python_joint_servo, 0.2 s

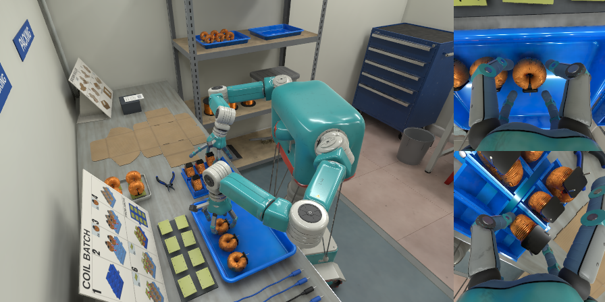R joints 83 29 -63 109 -116 95 -14, 447 -15 866, 34 9 -94, 27 -96 0, 55, tips 0 -37 123, 97 0 107, 0 31 123, -98 0 107. L joints 65 70 -53 109 -92 94 21, 452 318 843, 0 0 -100, 86 -51 0, 69, tips 0 41 123, 41 0 123, 0 -41 123, -41 0 123. Torso joints 327. Base. Camera 510 957 1604, -11 -81 -58, -99 15 -2
right.servo_j([1.441, 0.501, -1.095, 1.895, -2.016, 1.666, -0.242])
right.gripper.move(0.055)
right.move_thumb(0.000, -0.037, 0.123)
right.move_index(0.097, 0.000, 0.107)
right.move_middle(0.000, 0.031, 0.123)
right.move_ring(-0.098, 0.000, 0.107)
left.servo_j([1.128, 1.221, -0.917, 1.899, -1.606, 1.647, 0.368])
left.gripper.move(0.069)
left.move_thumb(0.000, 0.041, 0.123)
left.move_index(0.041, 0.000, 0.123)
left.move_middle(0.000, -0.041, 0.123)
left.move_ring(-0.041, 0.000, 0.123)
torso.move(0.327)
base.move(0.000, 0.000, 0.000)

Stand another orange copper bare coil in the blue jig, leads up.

right.servo_j([1.418, 0.496, -1.119, 1.898, -2.046, 1.646, -0.237])
right.gripper.move(0.040)
right.move_thumb(0.000, -0.013, 0.115)
right.move_index(0.098, 0.000, 0.106)
right.move_middle(0.000, -0.002, 0.107)
right.move_ring(-0.098, 0.000, 0.106)
left.servo_j([1.103, 1.213, -0.929, 1.900, -1.632, 1.621, 0.371])
left.move_thumb(0.000, 0.042, 0.123)
